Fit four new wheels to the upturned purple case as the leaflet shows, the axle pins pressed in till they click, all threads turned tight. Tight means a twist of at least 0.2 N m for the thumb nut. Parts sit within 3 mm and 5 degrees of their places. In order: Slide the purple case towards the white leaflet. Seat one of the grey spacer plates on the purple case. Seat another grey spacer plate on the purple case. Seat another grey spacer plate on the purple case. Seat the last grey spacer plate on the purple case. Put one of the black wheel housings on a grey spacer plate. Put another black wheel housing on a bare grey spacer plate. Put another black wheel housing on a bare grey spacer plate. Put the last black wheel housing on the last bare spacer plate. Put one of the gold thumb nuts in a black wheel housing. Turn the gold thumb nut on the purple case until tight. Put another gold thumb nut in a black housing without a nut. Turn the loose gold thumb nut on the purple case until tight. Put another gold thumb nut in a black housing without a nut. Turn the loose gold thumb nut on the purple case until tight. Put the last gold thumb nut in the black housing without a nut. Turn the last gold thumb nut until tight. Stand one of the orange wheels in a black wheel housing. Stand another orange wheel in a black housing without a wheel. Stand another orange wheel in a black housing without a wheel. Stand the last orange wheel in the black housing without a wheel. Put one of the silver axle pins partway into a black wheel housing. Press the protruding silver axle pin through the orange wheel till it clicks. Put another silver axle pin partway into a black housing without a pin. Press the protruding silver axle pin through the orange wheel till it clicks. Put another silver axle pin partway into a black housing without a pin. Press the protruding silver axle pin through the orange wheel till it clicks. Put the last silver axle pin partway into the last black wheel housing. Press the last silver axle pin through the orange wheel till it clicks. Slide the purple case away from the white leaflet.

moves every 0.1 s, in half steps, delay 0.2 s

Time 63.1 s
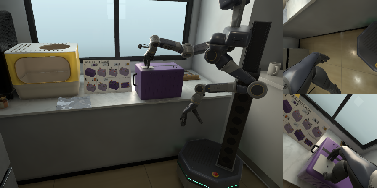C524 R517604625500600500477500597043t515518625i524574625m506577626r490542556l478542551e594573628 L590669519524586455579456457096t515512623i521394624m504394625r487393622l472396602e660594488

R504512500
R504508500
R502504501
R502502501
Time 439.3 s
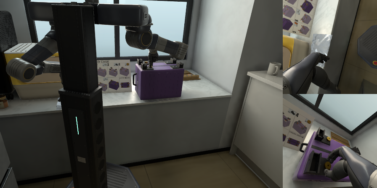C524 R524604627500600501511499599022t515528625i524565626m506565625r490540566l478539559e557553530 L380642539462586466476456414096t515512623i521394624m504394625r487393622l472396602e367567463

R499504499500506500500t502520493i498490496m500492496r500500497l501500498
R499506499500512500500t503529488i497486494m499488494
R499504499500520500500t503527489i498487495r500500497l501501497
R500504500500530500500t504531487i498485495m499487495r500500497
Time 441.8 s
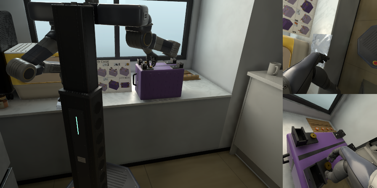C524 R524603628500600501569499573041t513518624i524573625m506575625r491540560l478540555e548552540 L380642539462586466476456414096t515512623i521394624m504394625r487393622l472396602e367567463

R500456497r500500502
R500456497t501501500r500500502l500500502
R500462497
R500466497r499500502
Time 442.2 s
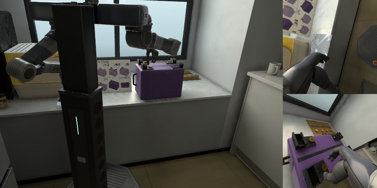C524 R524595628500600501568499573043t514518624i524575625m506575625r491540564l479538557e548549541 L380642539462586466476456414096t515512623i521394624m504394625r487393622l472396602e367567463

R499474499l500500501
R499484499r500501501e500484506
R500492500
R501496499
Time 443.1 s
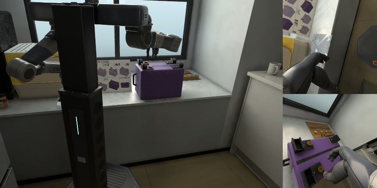C524 R524588628500600501568499573042t515518624i524575625m506575625r490540566l479539559e549545542 L380642539462586466476456414096t515512623i521394624m504394625r487393622l472396602e367568463

B500488511
B501483515
B501477519
B501472523
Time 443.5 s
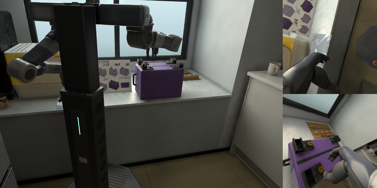C524 R524588629501600501566499575042t515518624i524575625m506575625r490540566l479539559e552545543 L382643536463586465478456413096t515512623i521394624m504394625r487393622l472396602e372568459

B501468527
B501464531
B502459535
B502455539
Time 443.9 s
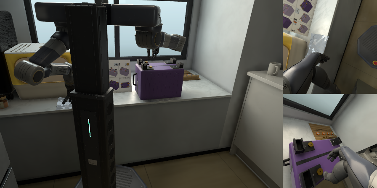C524 R525588631500600501561499580042t515518624i524575625m506575625r490540566l479539559e560545548 L391642528465586463484456412096t515512623i521394624m504394625r487393622l472396602e387568450

B503451542
B503448545
B503444548
B503441550
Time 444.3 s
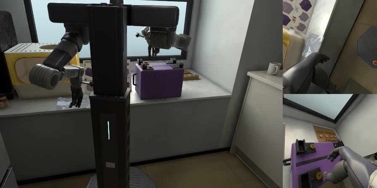C524 R527588635500600501550499586042t515518624i524575625m506575625r490540566l479539559e571545558 L406642517470586459495456410096t515512623i521394624m504394625r487393622l472396602e413568438

B504438553
B505436555
B505433557
B505431559
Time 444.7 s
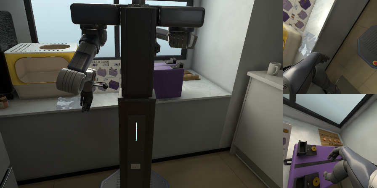C524 R528588640500600501536499593042t515518624i524575625m506575625r490540566l479539559e584545571 L427642504477586455509456411096t515512623i521394624m504394625r487393622l472396602e447568428

B505430560
B505429561
B505428562
B505428563
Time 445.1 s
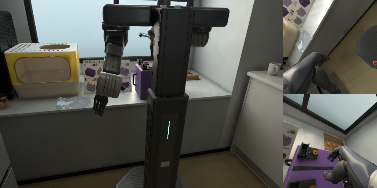C524 R528588647500600501519499598042t515518624i524575625m506575625r490540566l479539559e596545589 L453642495485586451525456414096t515512623i521394624m504394625r487393622l472396602e487568424

B505428562
B505427562
B505428562
B505429561
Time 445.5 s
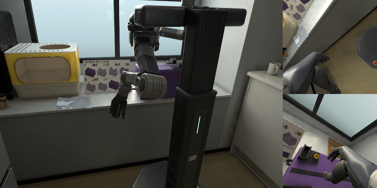C524 R527588653500600501500499600042t515518624i524575625m506575625r490540566l479539559e604545610 L482642490495586449541456420096t515512623i521394624m504394625r487393622l472396602e529568426

B505430560
B505432558
B505434556
B504437555
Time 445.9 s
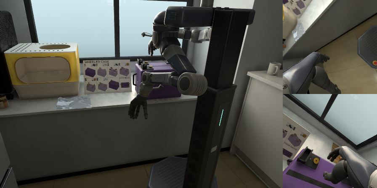C524 R525588660500600501482499598042t515518624i524575625m506575625r490540566l479539559e609545631 L511642491504586449555456429096t515512623i521394624m504394625r487393622l472396602e568568437

B504439553
B503442550
B503445547
B503449544
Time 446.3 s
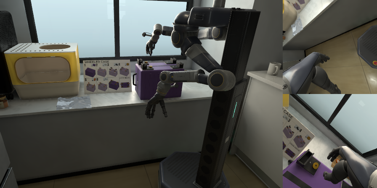C524 R522588665500600501466499594042t515518624i524575625m506575625r490540566l479539559e609545650 L536642496512586451566456439096t515512623i521394624m504394625r487393622l472396602e600568452

B503452540
B502456537
B502461534
B501465530
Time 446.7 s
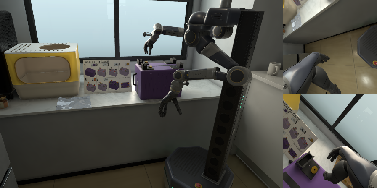C524 R519588669499600500453499588042t515518624i524575625m506575625r490540566l479539559e608545665 L557642504519586453574456449096t515512623i521394624m504394625r487393622l472396602e624568467

B501470526
B501475522
B501479518
B500484514
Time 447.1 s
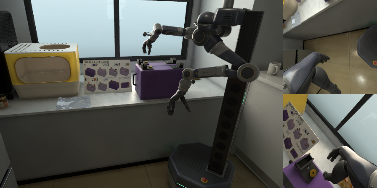C524 R517588671499600500445499584042t515518624i524575625m506575625r490540566l479539559e606545674 L568642510523586455578456456096t515512623i521394624m504394625r487393622l472396602e638568478

B500489509
B500494505
hold
hold
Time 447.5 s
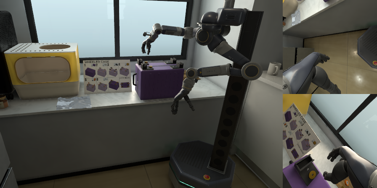C524 R516588672499600500443499582042t515518624i524575625m506575625r490540566l479539559e605545677 L572642512525586455579456458096t515512623i521394624m504394625r487393622l472396602e643568483

hold
hold
hold
R507506511
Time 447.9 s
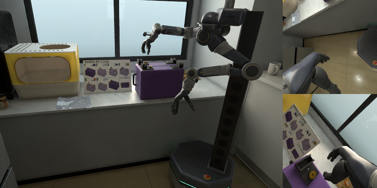C524 R515588671499600501443499582042t515518624i524575625m506575625r490540566l479539559e605545677 L572642512525586456579456458096t515512623i521394624m504394625r487393622l472396602e643568483

R510514525
R516526547500502500500
R521538565500504500500
R529548579500506500500e541520518
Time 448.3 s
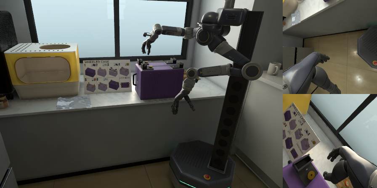C524 R517590675499600501443499582042t515518624i524575625m506575625r490540566l479539559e608547679 L572642512525586456579456458096t515512623i521394624m504394625r487393622l472396602e643568483

R536554583e545522518
R541554582500504500500e549526516
R547556580500506500500e547528512
R551558578502506501500e549526512
